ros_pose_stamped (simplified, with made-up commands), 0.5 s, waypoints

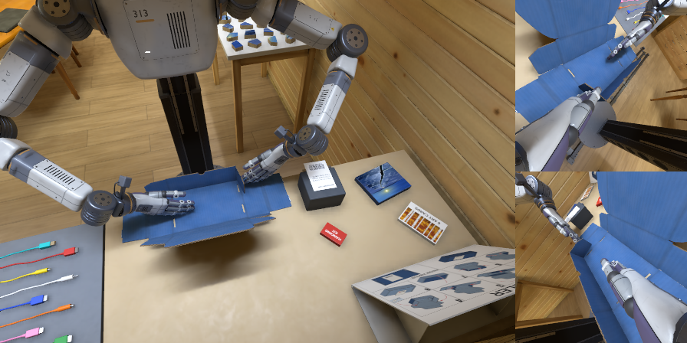R 334 -101 877, -84 39 -36, 53 69 -49, 29, tips 55 104 74, 26 143 97, 5 153 102, -18 145 97, -38 123 86. L 296 197 907, -87 -33 -37, -50 58 64, 28, tips 55 -104 74, 25 -141 100, 4 -154 102, -17 -144 97, -40 -123 85. Base. Camera 919 12 1646, -58 18 -80, 28 96 2
right_pose: {position: {x: 0.3339, y: -0.1011, z: 0.8767}, orientation: {x: -0.391, y: -0.726, z: 0.032, w: 0.564}}
right_gripper: {position: 0.0291}
right_thumb: {thumb_x: 0.0552, thumb_y: 0.1041, thumb_z: 0.0741}
right_index: {index_x: 0.0263, index_y: 0.1431, index_z: 0.0968}
right_middle: {middle_x: 0.0045, middle_y: 0.1533, middle_z: 0.1021}
right_ring: {ring_x: -0.0175, ring_y: 0.1447, ring_z: 0.0974}
right_little: {little_x: -0.0382, little_y: 0.1230, little_z: 0.0857}
left_pose: {position: {x: 0.2963, y: 0.1975, z: 0.9065}, orientation: {x: 0.444, y: -0.698, z: -0.111, w: 0.550}}
left_gripper: {position: 0.0282}
left_thumb: {thumb_x: 0.0554, thumb_y: -0.1041, thumb_z: 0.0742}
left_index: {index_x: 0.0253, index_y: -0.1412, index_z: 0.0998}
left_middle: {middle_x: 0.0039, middle_y: -0.1535, middle_z: 0.1021}
left_ring: {ring_x: -0.0174, ring_y: -0.1444, ring_z: 0.0975}
left_little: {little_x: -0.0397, little_y: -0.1232, little_z: 0.0849}
base: {forward: 0.0000, left: 0.0000, turn_left: 0.000}

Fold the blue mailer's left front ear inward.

right_pose: {position: {x: 0.3322, y: -0.1050, z: 0.8668}, orientation: {x: -0.394, y: -0.706, z: 0.052, w: 0.586}}
right_gripper: {position: 0.0290}
right_thumb: {thumb_x: 0.0553, thumb_y: 0.1040, thumb_z: 0.0741}
right_index: {index_x: 0.0263, index_y: 0.1430, index_z: 0.0974}
right_middle: {middle_x: 0.0040, middle_y: 0.1527, middle_z: 0.1028}
right_ring: {ring_x: -0.0177, ring_y: 0.1444, ring_z: 0.0975}
right_little: {little_x: -0.0622, little_y: 0.1219, little_z: 0.0763}
left_pose: {position: {x: 0.2713, y: 0.1305, z: 0.9038}, orientation: {x: 0.444, y: -0.699, z: -0.110, w: 0.550}}
left_gripper: {position: 0.0292}
left_thumb: {thumb_x: 0.0550, thumb_y: -0.1038, thumb_z: 0.0742}
left_index: {index_x: 0.0280, index_y: -0.1450, index_z: 0.0947}
left_middle: {middle_x: 0.0032, middle_y: -0.1531, middle_z: 0.1025}
left_ring: {ring_x: -0.0172, ring_y: -0.1447, ring_z: 0.0971}
left_little: {little_x: -0.0397, little_y: -0.1233, little_z: 0.0848}
base: {forward: 0.0000, left: -0.0001, turn_left: 0.000}
